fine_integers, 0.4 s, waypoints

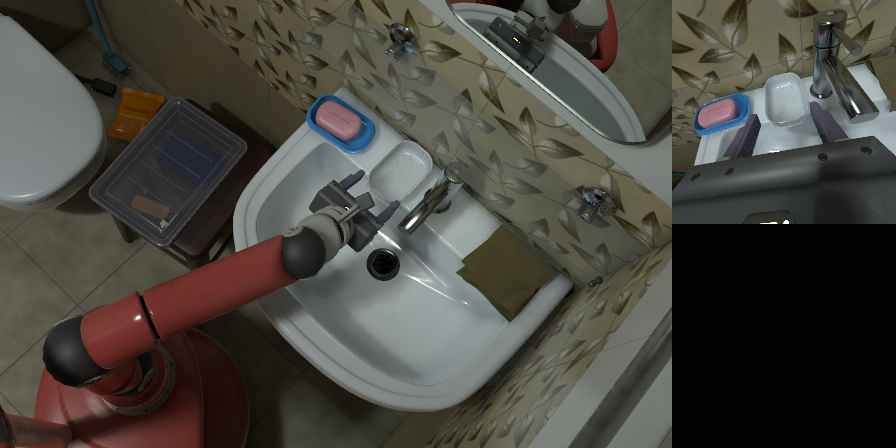R 301 -468 925, 62 -62 -48, -71 -71 0, 70. Camera -131 -268 2046, 32 -11 -94, -4 -99 10
30110,-46775,92525,22313,-9256,13164,6955

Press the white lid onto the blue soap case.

31340,-46830,93312,22181,-8537,13750,9255
